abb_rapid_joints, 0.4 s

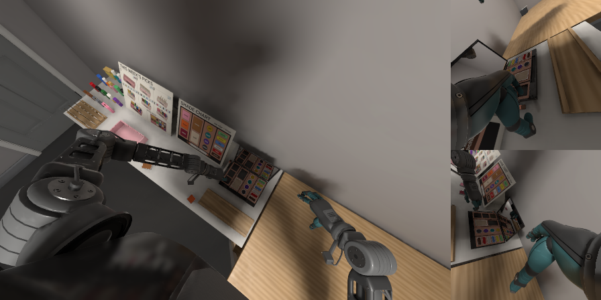R joints -17 43 -1 132 53 -68 -17, 379 -233 264, 0 1 -100, 70 71 1, 96, tips 15 -12 123, 21 106 124, 4 106 125, -13 107 122. L joints 19 55 -77 102 45 -20 -12, 307 163 28, 1 -1 -100, -43 90 -1, 30, tips 16 -16 107, 16 -78 107, 7 -44 74, -10 -40 66. Torso joints 718. Base. Head 35 69. Camera 206 32 896, 30 21 -93, 57 -82 0
T_ROB_R: MoveAbsJ [-16.6,42.6,-1.2,131.7,52.7,-68.2,-17.4], vmax, fine, tool0;
T_ROB_R: g_MoveTo 96.0;
T_ROB_R: Set_thumb [15.0,-12.1,123.1];
T_ROB_R: Set_index [21.1,105.7,124.2];
T_ROB_R: Set_middle [4.0,106.4,125.3];
T_ROB_R: Set_ring [-12.5,106.7,121.6];
T_ROB_L: MoveAbsJ [19.1,55.0,-76.8,102.2,45.1,-19.6,-12.3], vmax, fine, tool0;
T_ROB_L: g_MoveTo 29.8;
T_ROB_L: Set_thumb [15.9,-15.9,106.9];
T_ROB_L: Set_index [16.0,-77.7,107.4];
T_ROB_L: Set_middle [6.6,-43.8,73.9];
T_ROB_L: Set_ring [-10.1,-40.5,66.1];
Set_torso [718.4];
Set_base [0.0,0.0,0.0];
Set_head [34.9,68.8];

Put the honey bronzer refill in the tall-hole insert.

T_ROB_R: MoveAbsJ [-16.6,42.6,-1.3,131.7,52.6,-68.3,-17.4], vmax, fine, tool0;
T_ROB_R: Set_thumb [14.9,-12.0,123.1];
T_ROB_R: Set_index [21.1,105.6,124.2];
T_ROB_R: Set_ring [-12.6,106.7,121.6];
T_ROB_L: MoveAbsJ [-13.1,62.4,-47.9,107.8,19.3,-14.8,15.7], vmax, fine, tool0;
T_ROB_L: Set_thumb [16.5,-16.3,106.8];
T_ROB_L: Set_index [16.0,-77.1,107.6];
T_ROB_L: Set_middle [6.6,-43.8,74.0];
T_ROB_L: Set_ring [-10.0,-40.2,65.7];
Set_base [0.0,-0.1,0.0];
